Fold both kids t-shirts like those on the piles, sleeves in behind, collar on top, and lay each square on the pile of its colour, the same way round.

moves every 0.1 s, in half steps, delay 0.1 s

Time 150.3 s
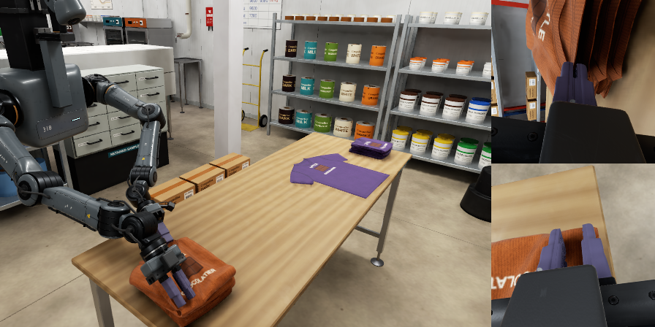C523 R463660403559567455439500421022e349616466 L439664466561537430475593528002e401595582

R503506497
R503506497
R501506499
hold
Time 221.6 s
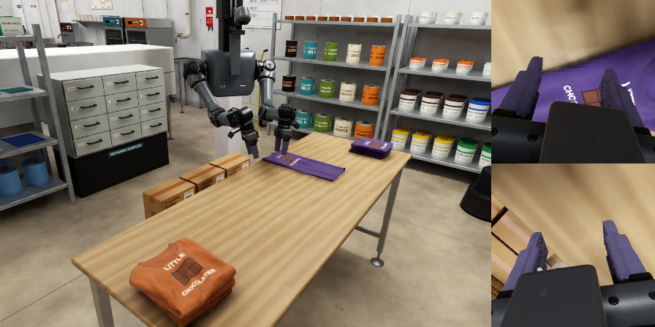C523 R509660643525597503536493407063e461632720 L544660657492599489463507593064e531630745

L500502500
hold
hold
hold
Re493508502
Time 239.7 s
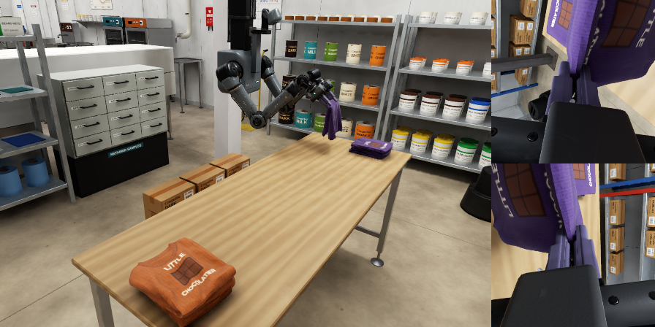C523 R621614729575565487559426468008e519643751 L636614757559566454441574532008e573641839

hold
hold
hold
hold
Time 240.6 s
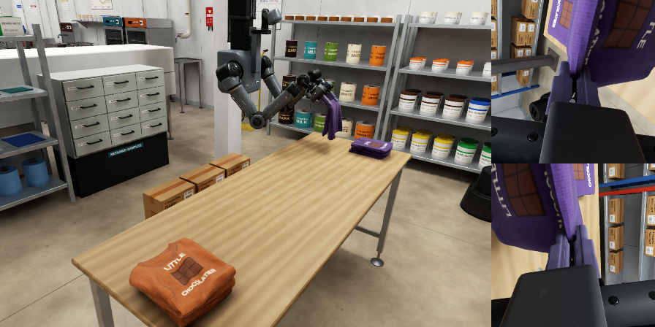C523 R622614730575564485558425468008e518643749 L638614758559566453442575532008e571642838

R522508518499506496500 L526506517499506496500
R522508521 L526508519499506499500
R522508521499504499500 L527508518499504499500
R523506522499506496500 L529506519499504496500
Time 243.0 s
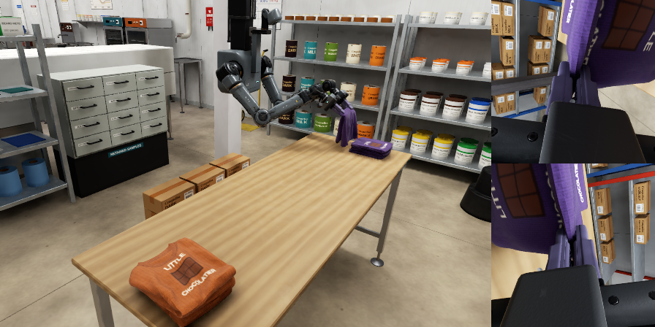C523 R645627737578556472546419465008e523636736 L665627762557557441454582535008e563641827

R524504481499500499500 L525506483
R522506483 L522506483500500497500e513490496
R522506483499500499500 L521506484
R522506483499500499500 L522506483499500499500
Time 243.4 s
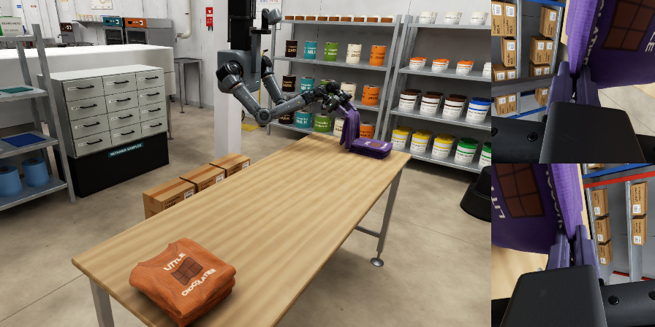C523 R651629733578555471545418466008e525634737 L670629758558556441455582535008e566639827

R522506485497500497500 L521508484497500497500
R521508484499500496500 L521508484
R520510483499500496500e507496507 L520508486497500497500
R521508484 L521508484497500497500
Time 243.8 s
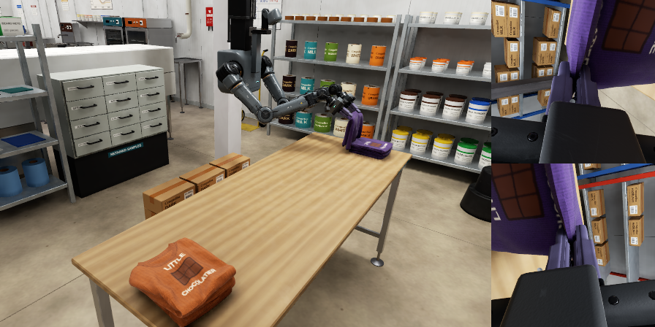C523 R656631729579553470544416467008e528632737 L675631754558555440456583533008e569637826

R522508485497500497500 L522510485497500497500
R521510484497500497500 L522508485499500496500
R520512483497500497500 L521510484499500496500
R521510484 L521510484497500497500
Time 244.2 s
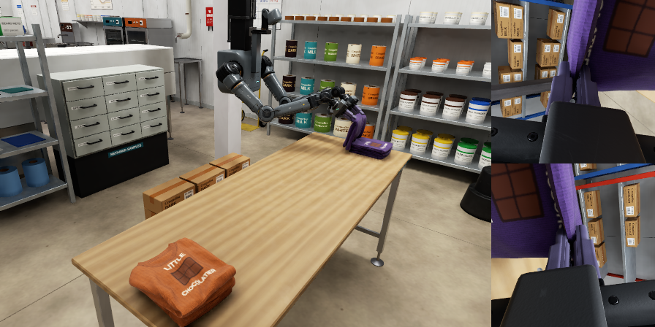C523 R660633726580551469542415468008e530630738 L680633751560552439458585532008e572634826

R521510484499500496500 L520510486497500497500
R520510486 L520510486
R518510487497500497500 L520510486497498497500
R520510486497500497500 L520510486
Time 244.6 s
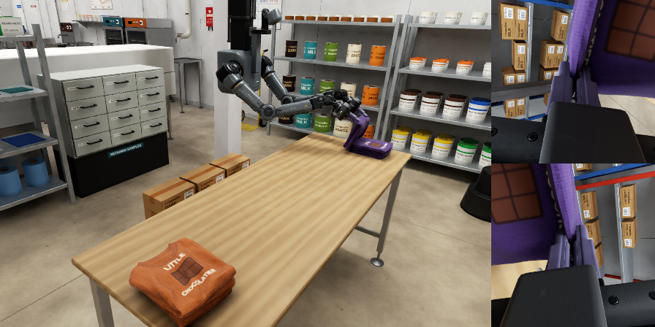C523 R665635722581549469540414469008e532628738 L684635747560550438460586531008e576631825

R520512486497500497500 L518512487499500496500
R518510487 L518510487
R518510487499500496500 L518512487497500497500
R517512486 L517510486497500497500
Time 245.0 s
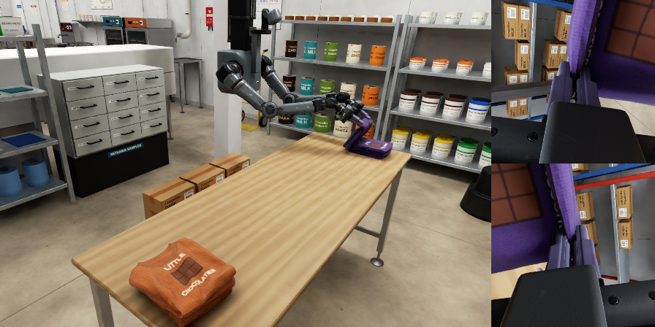C523 R669638719582547468539413471008e535625738 L688638744562548438462587529008e579628825

R517512486497500497500 L515512487497500497500
R518512487 L518510487
R517512488497500497500 L518512487499500499500
R517510488 L517512488499500496500
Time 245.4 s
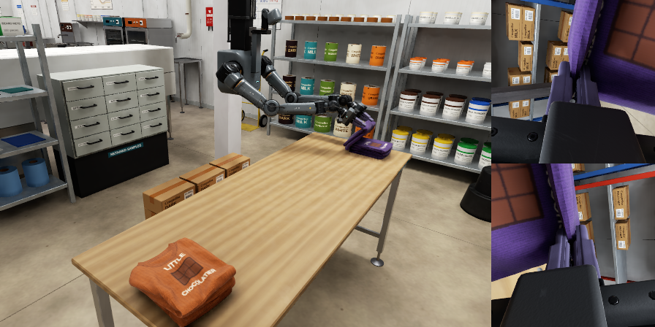C523 R673641716583545467537411472008e537621739 L692641741563546437463589528008e582625824

R513512490499500499500 L513512490
R510508493497500497500 L510510493497500497500
R506506494 L507504496
hold
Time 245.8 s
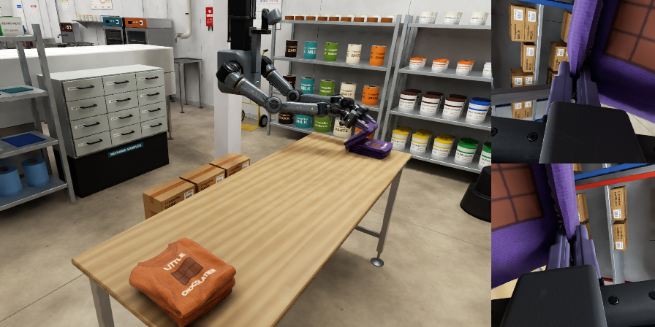C523 R676643714584543467536410473008e540617740 L695643739564544437465590527008e585621824

hold
L500500500
hold
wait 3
Le497502494
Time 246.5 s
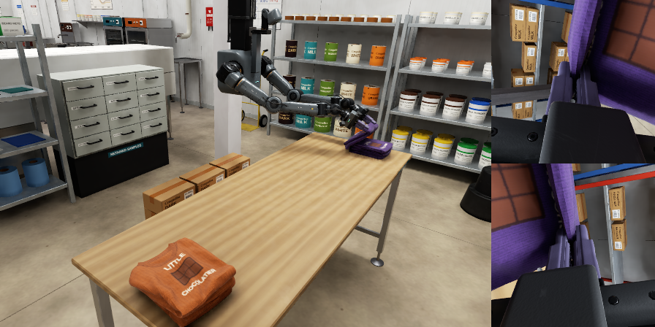C523 R676643713584542466535410474008e540617740 L696643739564543436465590526008e585620824

Re500510500 Le497506494
R500498500e500514500 L500498500e499512496
Re500518497 Le500516497
Re500520497 Le500518497
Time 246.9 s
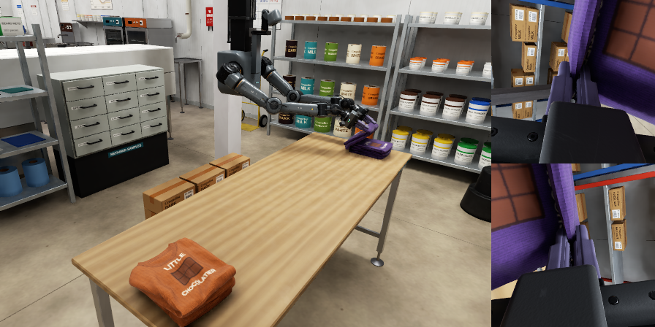C523 R676643713584542466535410474008e540619740 L696643739564543436465590526008e585622823

Re501524496 Le501522496
Re501526496 Le501524496
Re501528496 L500498500e503526497
Re503528494 Le503528497
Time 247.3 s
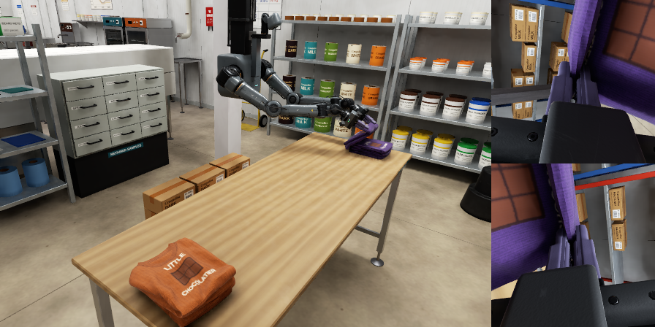C523 R676643713584543466535410474008e540624739 L696643739564543436465590526008e584627822

Re503530494 Le504528496
Re504530496 Le504528496
Re504530496 Le504528496
Re504528496 Le504528496
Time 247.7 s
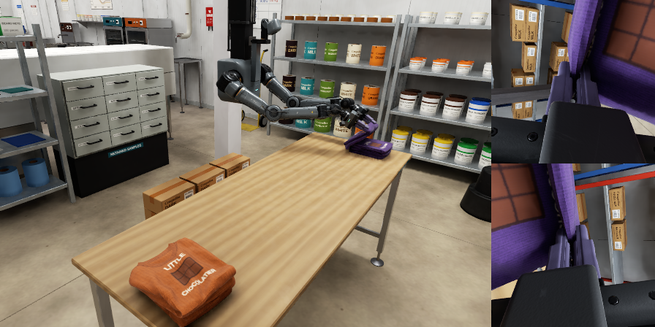C523 R676643713584542466535410474008e540630738 L696643739564543436465590526008e585633822

Re504528496 Le506526494
Re506526497 Le506526494
Re506526497 Le507524496
Re506524497 Le507524496
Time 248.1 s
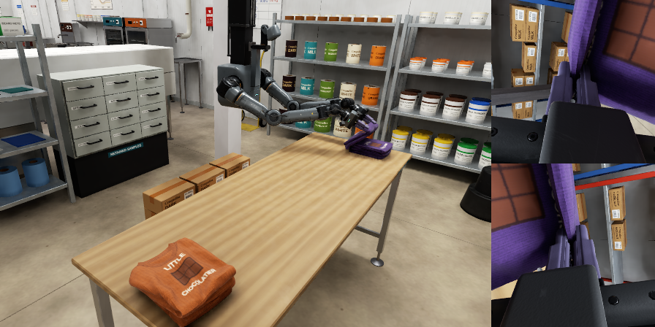C523 R676643713584542466535410474008e541636737 L696643739564543436465590526008e586640821

Re506524497 Le506522494
Re506524497 Le506522494
Re507524498 Le507522496
Re507524498 Le507522496
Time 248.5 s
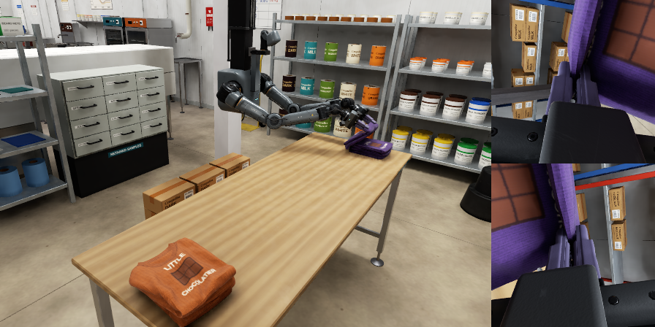C523 R676643713584542466535410474008e542642736 L696643739564543436465590526008e587645820

Re507522498 Le507520496
Re507520498 Le507520496
Re507520498 L501500499e507518496
Re507520498 Le507518496
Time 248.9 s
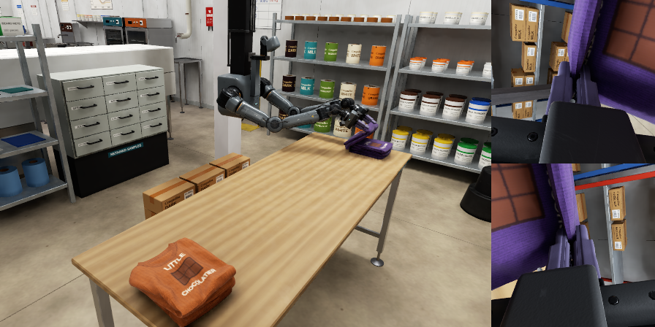C523 R676643713584542466535410474008e544647736 L696643739564543436465590526008e588650819

Re507520498 Le506520494
Re507518498 L500500500e506518494
Re504512499 Le506512497
R500500500e503508500 Le504508499
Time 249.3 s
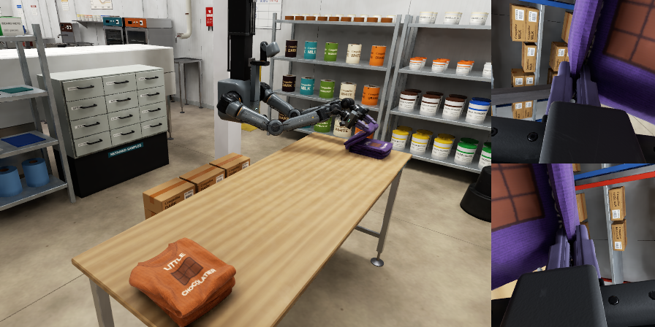C523 R676643713584543466535410474008e545651736 L696643739564543436465590526008e590654818

Re501508501
hold
L500502500
hold
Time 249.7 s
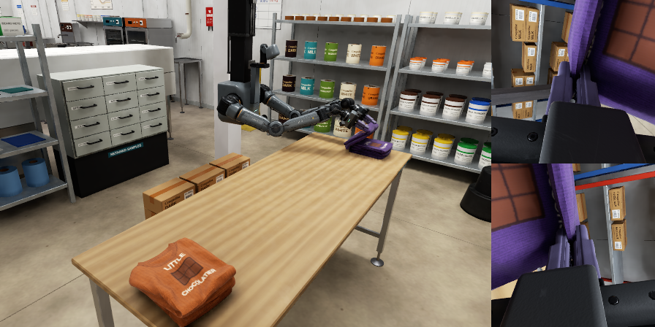C523 R676643713584542466535410474008e546652736 L696643739564543436465590526008e590655818

hold
hold
hold
R504506496 L503504497
R510510493500500497500 L508508494
